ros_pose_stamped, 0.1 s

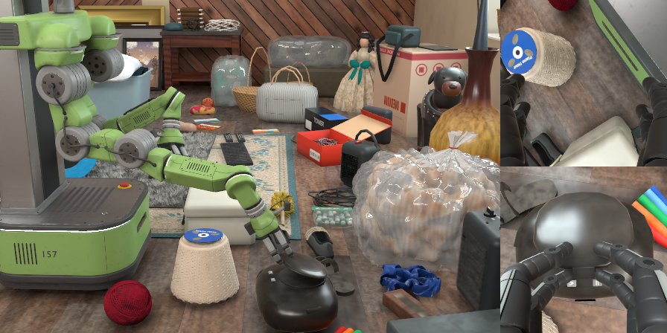R 694 -277 196, 49 9 -87, 17 -98 0, 21, tips 18 -19 147, 18 19 146, -18 21 147, -18 -21 147. L 317 56 323, 0 -44 -90, -78 56 -28, 126, tips 18 74 147, 18 -74 147, -18 -74 147, -18 74 147. Camera 664 -1821 931, -4 95 -30, 100 4 0
right_pose: {position: {x: 0.6936, y: -0.2766, z: 0.1964}, orientation: {x: -0.963, y: -0.084, z: -0.255, w: 0.023}}
right_gripper: {position: 0.0213}
right_thumb: {thumb_x: 0.0184, thumb_y: -0.0187, thumb_z: 0.1469}
right_index: {index_x: 0.0184, index_y: 0.0186, index_z: 0.1465}
right_middle: {middle_x: -0.0184, middle_y: 0.0207, middle_z: 0.1466}
right_ring: {ring_x: -0.0184, ring_y: -0.0208, ring_z: 0.1467}
left_pose: {position: {x: 0.3174, y: 0.0561, z: 0.3229}, orientation: {x: 0.422, y: -0.878, z: 0.206, w: 0.096}}
left_gripper: {position: 0.1261}
left_thumb: {thumb_x: 0.0184, thumb_y: 0.0740, thumb_z: 0.1466}
left_index: {index_x: 0.0184, index_y: -0.0741, index_z: 0.1465}
left_middle: {middle_x: -0.0184, middle_y: -0.0741, middle_z: 0.1465}
left_ring: {ring_x: -0.0184, ring_y: 0.0740, ring_z: 0.1466}

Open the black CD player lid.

right_pose: {position: {x: 0.7074, y: -0.2737, z: 0.2229}, orientation: {x: -0.961, y: -0.084, z: -0.262, w: 0.023}}
right_gripper: {position: 0.0217}
right_thumb: {thumb_x: 0.0184, thumb_y: -0.0190, thumb_z: 0.1469}
right_index: {index_x: 0.0184, index_y: 0.0189, index_z: 0.1466}
right_middle: {middle_x: -0.0184, middle_y: 0.0119, middle_z: 0.1440}
right_ring: {ring_x: -0.0184, ring_y: -0.0103, ring_z: 0.1437}
left_pose: {position: {x: 0.3175, y: 0.0561, z: 0.3228}, orientation: {x: 0.421, y: -0.878, z: 0.206, w: 0.096}}
left_ring: {ring_x: -0.0184, ring_y: 0.0741, ring_z: 0.1465}
